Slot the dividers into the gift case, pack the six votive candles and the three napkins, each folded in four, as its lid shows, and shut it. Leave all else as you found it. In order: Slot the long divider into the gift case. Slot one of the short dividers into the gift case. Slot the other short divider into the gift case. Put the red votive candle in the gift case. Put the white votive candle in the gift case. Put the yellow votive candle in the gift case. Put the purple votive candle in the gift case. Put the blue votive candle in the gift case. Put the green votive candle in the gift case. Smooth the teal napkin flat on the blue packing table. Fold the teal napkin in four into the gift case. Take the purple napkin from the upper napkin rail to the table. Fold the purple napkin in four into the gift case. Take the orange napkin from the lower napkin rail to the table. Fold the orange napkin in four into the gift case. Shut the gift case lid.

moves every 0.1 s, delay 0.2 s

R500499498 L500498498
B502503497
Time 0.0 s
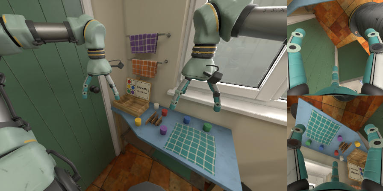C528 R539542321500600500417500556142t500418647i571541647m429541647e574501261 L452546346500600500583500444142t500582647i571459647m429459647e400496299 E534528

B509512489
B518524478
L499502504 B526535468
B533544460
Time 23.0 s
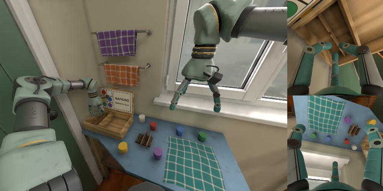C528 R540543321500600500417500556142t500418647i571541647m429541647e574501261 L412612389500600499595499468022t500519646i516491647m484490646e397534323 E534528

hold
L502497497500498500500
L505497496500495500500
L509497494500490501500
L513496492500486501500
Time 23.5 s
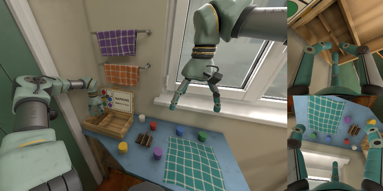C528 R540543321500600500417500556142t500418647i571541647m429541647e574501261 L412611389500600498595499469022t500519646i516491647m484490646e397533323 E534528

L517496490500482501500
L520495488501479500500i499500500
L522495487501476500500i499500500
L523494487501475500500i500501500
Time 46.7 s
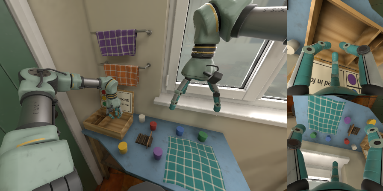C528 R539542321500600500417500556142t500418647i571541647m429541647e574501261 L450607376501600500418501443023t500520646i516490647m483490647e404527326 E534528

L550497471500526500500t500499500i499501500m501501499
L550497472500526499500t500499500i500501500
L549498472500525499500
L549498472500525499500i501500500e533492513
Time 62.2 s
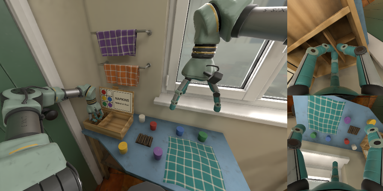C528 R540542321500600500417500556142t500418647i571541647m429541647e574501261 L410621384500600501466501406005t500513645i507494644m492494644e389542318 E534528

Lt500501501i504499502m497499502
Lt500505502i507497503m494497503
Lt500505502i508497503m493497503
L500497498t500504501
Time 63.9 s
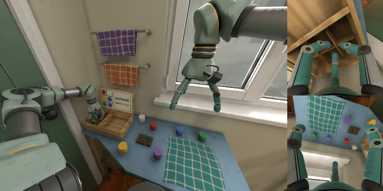C528 R540543321500600500417500556142t500418647i571541647m429541647e574501261 L410620383500600501466501406028t500522647i519489647m481489646e388543317 E534528

L515472494501505501500t500504500i504498500m496498500
L527475492502509501500
L538479491503513501500t500504500i503498500m497498500
L550486489505517501500t500503500i503498500m497498500
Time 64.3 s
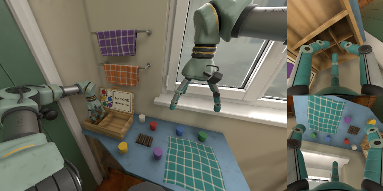C528 R540543321500600500417500556142t500418647i571541647m429541647e574501261 L413613383499600502464501407034t500525647i522488647m479488646e389539317 E534528

L559490488506521502500t500504500i503498500m497498500
L565493487506523502500t500503500i503498500m497498500
L567494486506524502500t500503500i503498500m496498500
L568494486506524501500t500503500i504498500
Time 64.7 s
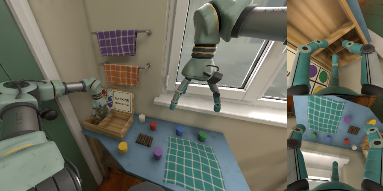C528 R540543321500600500417500556142t500418647i571541647m429541647e574501261 L428608381498600507447505415042t500530647i525486647m475485646e392533319 E534528

L568494486506524501500t500504500m497498500
L568494487506523501500t500504500i503498500m497498500
L568495487506523501500t500503500i503498500m497498500
L568496488506523501500t500502500m497499500
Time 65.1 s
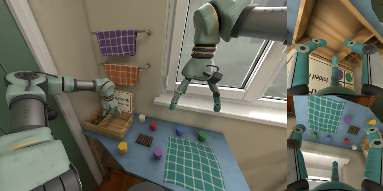C528 R539543321500600500417500556142t500418647i571541647m429541647e574501261 L446607377498599513430508429050t500533647i529484647m472484647e398528322 E534528

L568498489505522500500t500503500i503498500m497499500
L568500491504520500500i502499500m498499500e547490522
L568502492503518500500t500503500i502499500m498499500
L567505495502516500500
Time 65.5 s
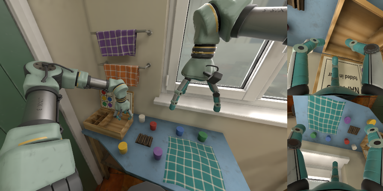C528 R539543321500600500417500556142t500418647i571541647m429541647e574501261 L467606374500598519414510449057t500537647i532482647m468482647e411521328 E534528

L567507496501515499500i502499500m498499500
L567508497500514499500
L565509497500513499500
L558511498500511499500
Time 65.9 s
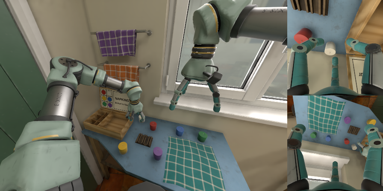C528 R539543321500600500417500556142t500418647i571541647m429541647e574501261 L487608373503598521407510466062t500539647i533481647m466481647e427519335 E534528

L550513498501509499500
L538515498501507499500
L527515499
L517512499
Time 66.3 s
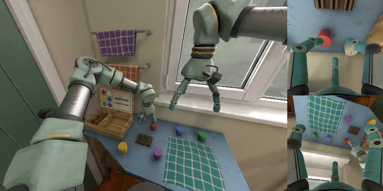C528 R539543321500600500417500556142t500418647i571541647m429541647e573501261 L508612373507598520403511479063t500540647i534480647m465480647e447521340 E534528

L509509499500501500500
L504505498
hold
hold
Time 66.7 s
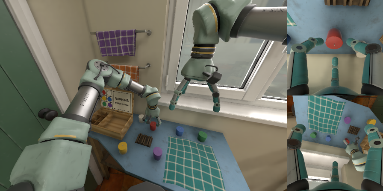C528 R539543321500600500417500556142t500418647i571541647m429541647e573501261 L513617373507598520402511482063t500540647i534480647m465480647e451523341 E534528

hold
hold
hold
L500499500
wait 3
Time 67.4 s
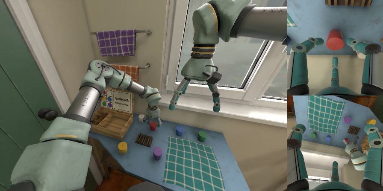C528 R539543321500600500417500556142t500418647i571541647m429541647e573501261 L514617373507598520402511482063t500540647i534480647m465480647e451523341 E534528

hold
L500501499500501500500m501500500
L500503499500502500500t500499500i499501500
L501508499500503500500
L501512499501505500500
L501515499501505500500t500499500m501501500
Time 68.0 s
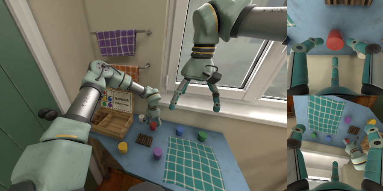C528 R539543321500600500417500556142t500418647i571541647m429541647e573501261 L514618373508598520402511483063t500539647i534480647m466480647e451524341 E534528

L501515499501506500500i499500500e502515505
L501513498500505500500
L500510498500504500500
hold
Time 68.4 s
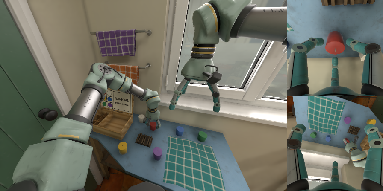C528 R539543321500600500417500556142t500418647i571541647m429541647e573501261 L514623373509598520401511488061t500538647i533481647m467481647e452528343 E534528

hold
hold
hold
Lt500499500i499501500
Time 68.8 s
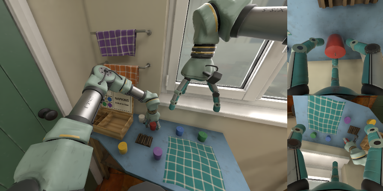C528 R539543321500600500417500556142t500418647i571541647m429541647e573500261 L514625373509598520401511491060t500538647i533481647m467481647e452529343 E534528

Lt500496499i495503499m505503499
Lt500498500i498501500m502501500
Lt500496499i495503499m505503499
Lt500498500i499501500m501501500
Lt500497499i496502499m504502499
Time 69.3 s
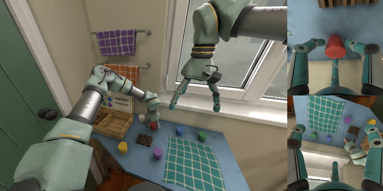C528 R539543321500600500417500556142t500418647i571541647m429541647e573500261 L514625373509598520401511491052t500534646i529483646m471483646e452529343 E534528

Lt500498501i499501501m502501501
Lt500499500i497502500m502501500
Lt500495499i493504498m507504498
Lt500491497i488507495m512507495
Lt500491497i488507495
Lm511506496
hold
